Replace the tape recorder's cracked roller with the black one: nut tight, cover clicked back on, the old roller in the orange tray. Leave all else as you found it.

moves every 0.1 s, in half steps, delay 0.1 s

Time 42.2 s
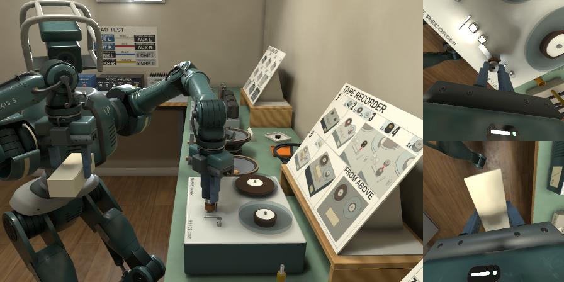C521 R427590419500600500600500504051e370561378 L502612434500600500568500426020e483551507

hold
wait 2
L499502502
hold
hold
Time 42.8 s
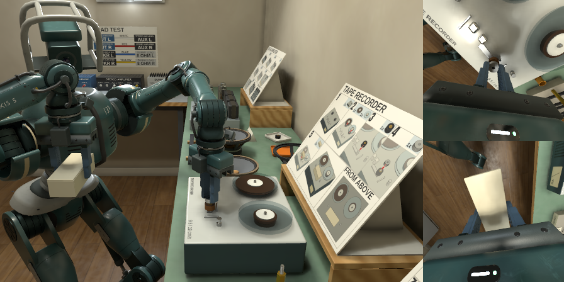C521 R427590419500600500600500504051e370561378 L502612434500600500567500426020e484551507

hold
L502486501
L505474504500504500500
L511480509500516500500
L523492517500528500500
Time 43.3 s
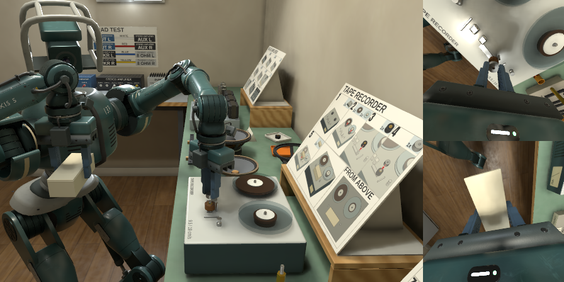C521 R427590419500600500600500504051e370561378 L503608435500600500563500422020e484550508

L537500525500542500500
L545504532500554500500
L541510531500550500500
L532516522500538500500
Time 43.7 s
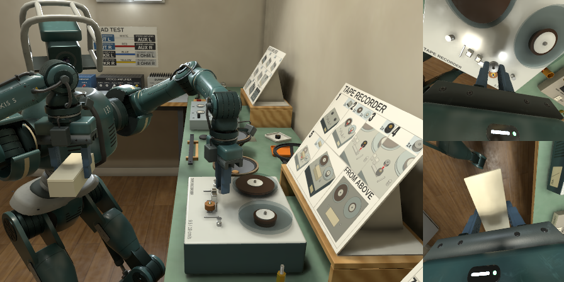C521 R427590419500600500600500504051e370561378 L512609441500600500532500405020e488552513

L519528512500522500500
L508540506500510500500e508510506
L504542502e504508502
L500532500
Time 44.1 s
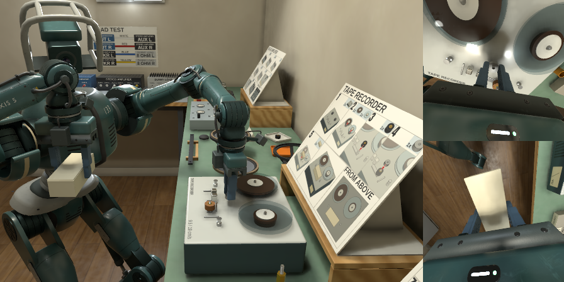C521 R427590419500600500600500504051e370561378 L515617443500600500522500402020e491555514

L498518499
hold
hold
L500500500500502500500
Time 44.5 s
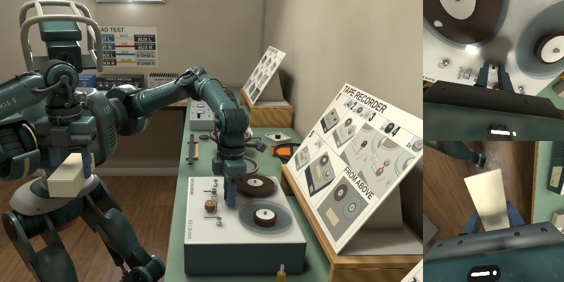C521 R427590419500600500600500504051e370561378 L514619443500600500522500402020e491556514

hold
hold
L500500500500500500520
hold
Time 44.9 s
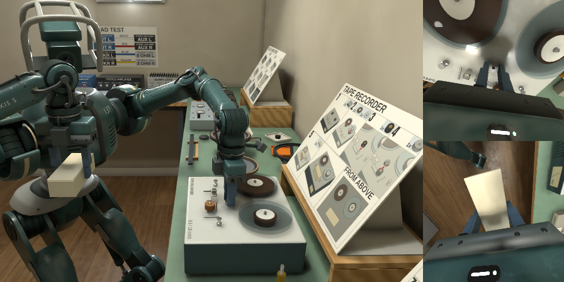C521 R427590419500600500600500504051e370561378 L514619443500600500521500402025e491556514

hold
hold
L500496500
L500478500
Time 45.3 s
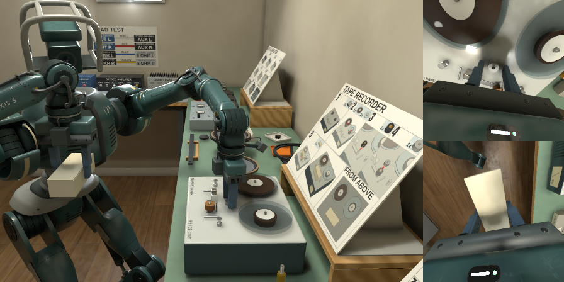C521 R427590419500600500600500504051e370561378 L515619443500600500521500402040e491556514

L498462499
L493458497
L487466490
L474480480
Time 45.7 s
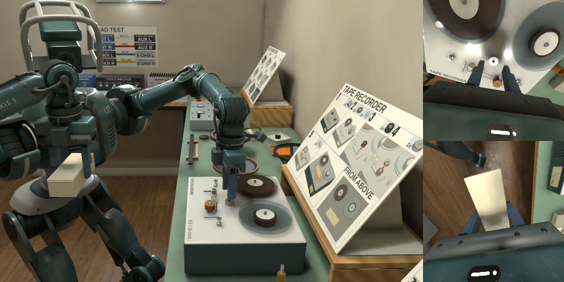C521 R427590419500600500600500504051e370561378 L513611442500600500521500402040e489553513

L460492472
L455498468
L459504469
L472516479
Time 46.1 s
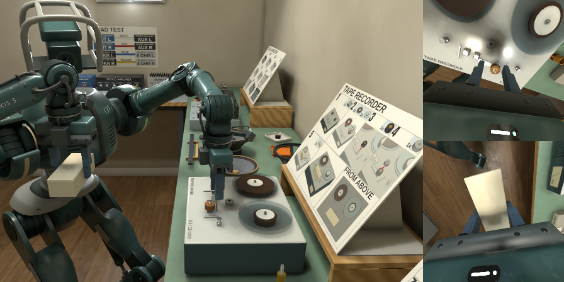C521 R427590419500600500600500504051e370561378 L504610435500600500521500402040e485552508

L485526489
L494530498
L498528499
L500518500
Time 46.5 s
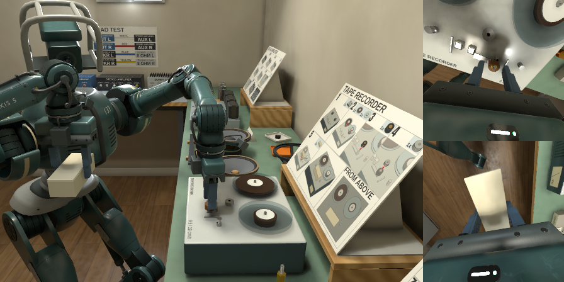C521 R427590419500600500600500504051e370561378 L502616434500600500521500402040e486554507

hold
hold
L500500500500500500460
hold
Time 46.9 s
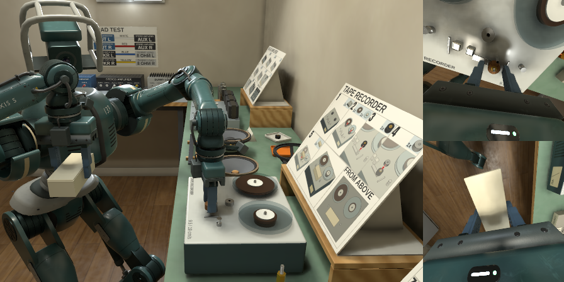C521 R427590419500600500600500504051e370561378 L502617434500600500521500402037e486554507

hold
hold
hold
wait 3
L500484500
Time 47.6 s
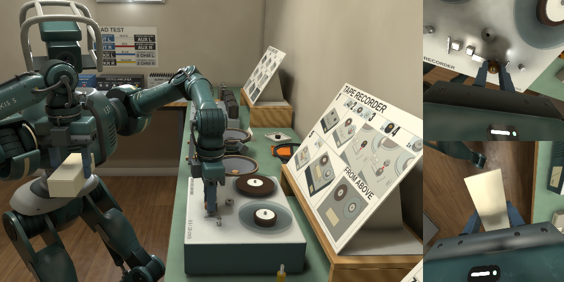C521 R427590419500600500600500504051e370561378 L502617434500600500521500402024e486554507

L500468500
L499458502
L501456503
L504458506500504500500
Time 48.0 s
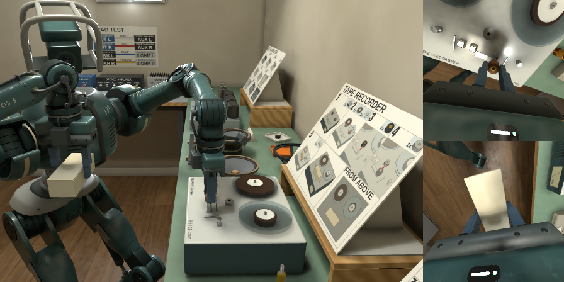C521 R427590419500600500600500504051e370561378 L502609434500600500521500402024e484551508

L509466515500510500500
L523478534500524500500
L535488554500538500500
L546498570499548502500
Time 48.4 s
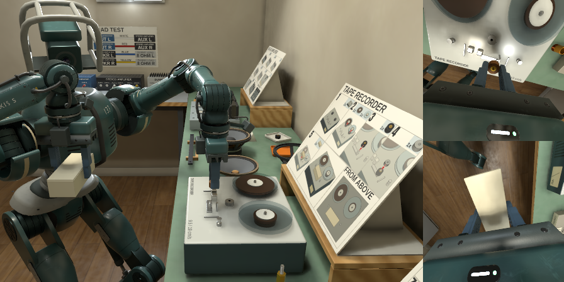C521 R427590419500600500600500504051e370561378 L507603441501600500503500400024e487549514

L546502574499550502500
L537502560500540500500
L525500539501528498500e509496534
L511500520501516498500
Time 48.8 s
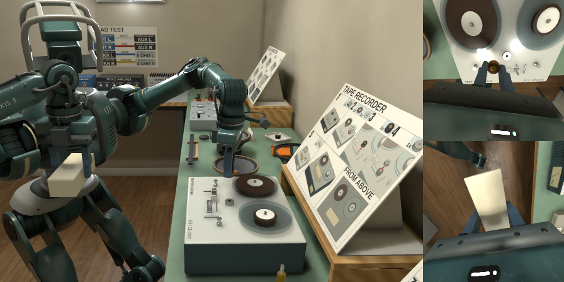C521 R427590419500600500600500504051e370562378 L515604454500600500473500404024e493549526

L504500506
hold
hold
hold
B499502501
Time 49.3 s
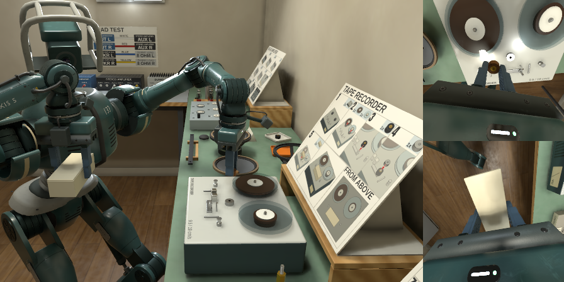C521 R427590419500600500600500504051e370562378 L516604455501600500470500404024e493549527

B499507503
B498512505
B497517507
B496522509
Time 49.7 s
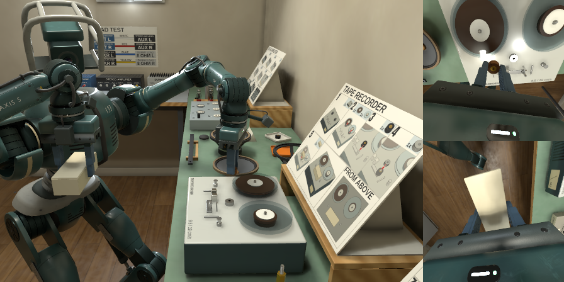C521 R430590423500600500600500505051e373562383 L518604460501600500472500404024e494549533

B496526511
B495529512
B494531513
B494533514
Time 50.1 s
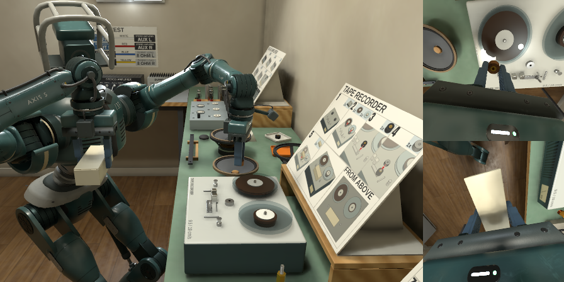C521 R437590435500600500600500509051e383562394 L524604475501600500475500403024e498549549

B494535515
B494536516
B494536516
B494536515
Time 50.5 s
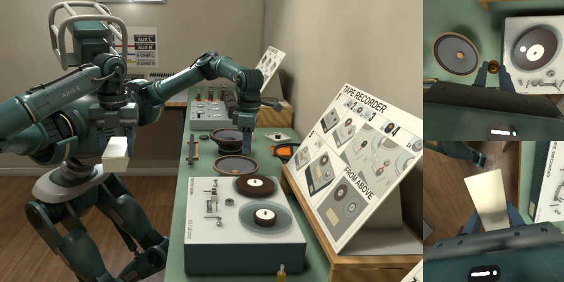C521 R446590453500600500599500513051e394562409 L531604497501600500480500402024e502549569

B494534514
B494532513
B495530513
B495527511
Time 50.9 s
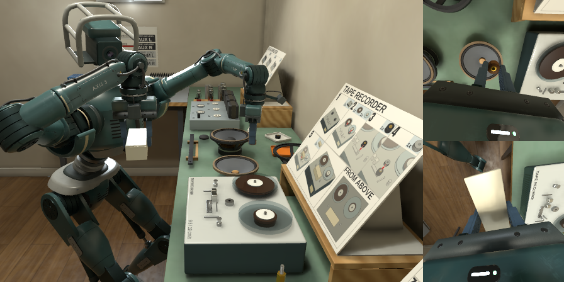C521 R454590469500600500598500518051e404562423 L537604517501600500484500401024e505549587

B496523510
B497518508
B498514506
B498509504
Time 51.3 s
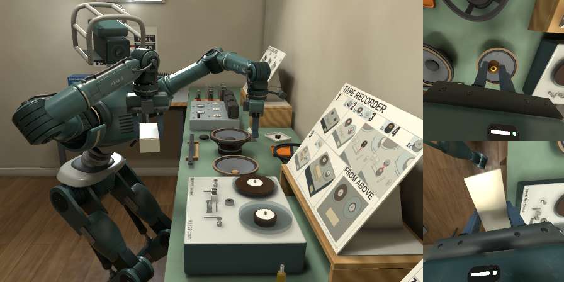C521 R459590480500600500598500521051e409561431 L540604530501600500487500401024e506549599

B499504502
hold
hold
hold
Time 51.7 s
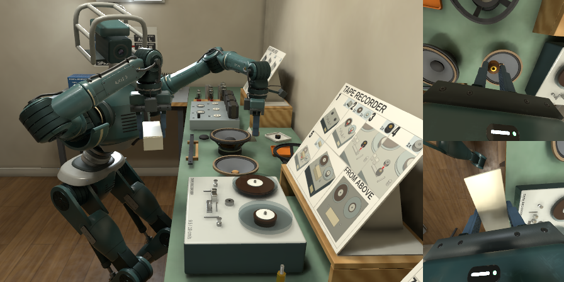C521 R460590482500600500598500521051e410562432 L541604532501600500487500401024e506549600

hold
L512500518500514500500
L526502540500528500500
L541504561500542500500
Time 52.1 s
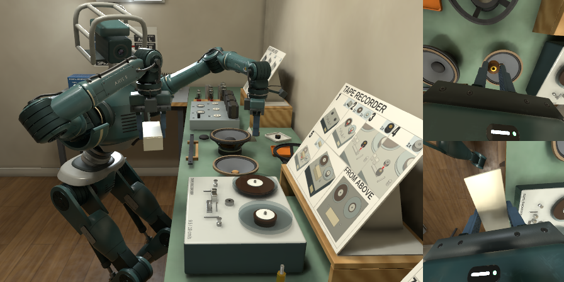C521 R460590482500600500598500521051e410562432 L543604535501600500480500402024e507550603

L551506574500554500500
L553506579500558500500
L554504582500558500500
L554504582500558500500
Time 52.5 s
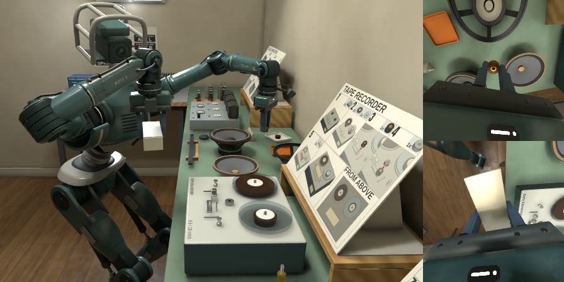C521 R460590482500600500598500521051e410562432 L554605551501600500443500418024e510554614

L554506582500560500500
L556504583500560500500
L554504582500560500500
L553510579501558498500e504514517
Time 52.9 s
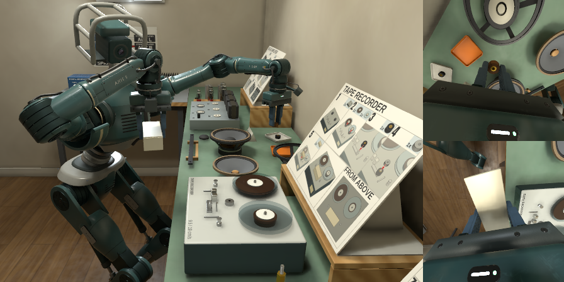C521 R460590482500600500598500521051e410562432 L567606570500600500413500451024e511559621

L550516576501556498500
L543530562500546500500
L534546547500536500500
L521562531501524498500
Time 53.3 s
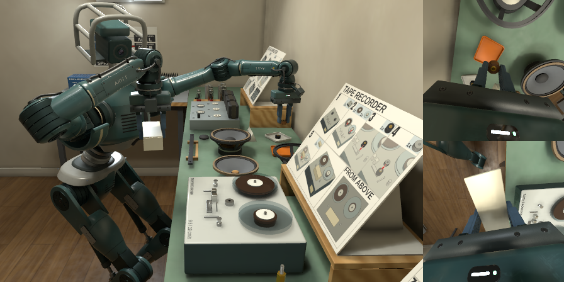C521 R460590482500600500598500521051e410562433 L577611585500600500401500486024e513564623

L512572518501514498500
L506564507
L502546501
L498522499
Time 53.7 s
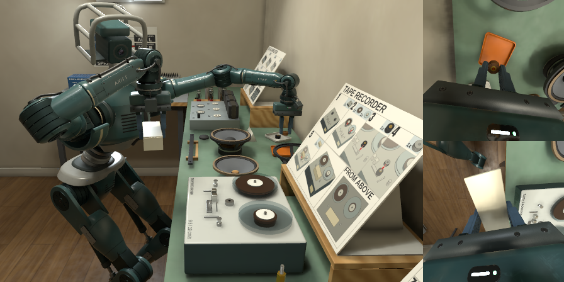C521 R460590482500600500598500521051e410562433 L580625588500600500400500496024e514570625

hold
L500500500
hold
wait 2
L495522496
